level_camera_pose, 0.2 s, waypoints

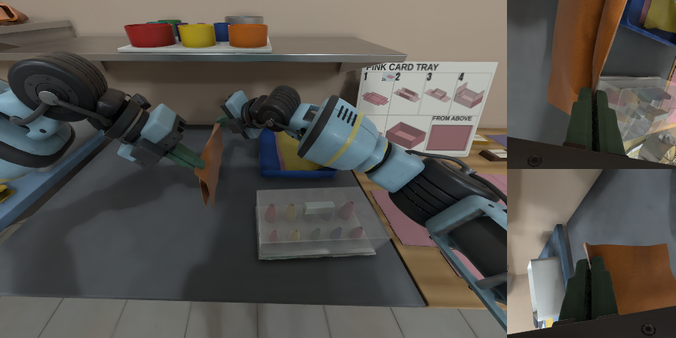R -93 246 454, -71 43 56, 52 85 -1, 3. L -120 242 264, 56 81 17, 82 -57 0, 3. Base. Head 2 44. Camera 394, 0 70 72, 100 0 0
R477561364429543556552585499003 L470561316556581517582443500003 B500500500 E500500

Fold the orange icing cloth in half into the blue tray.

R479562369428541557549587500005 L472561321562576517578437500005
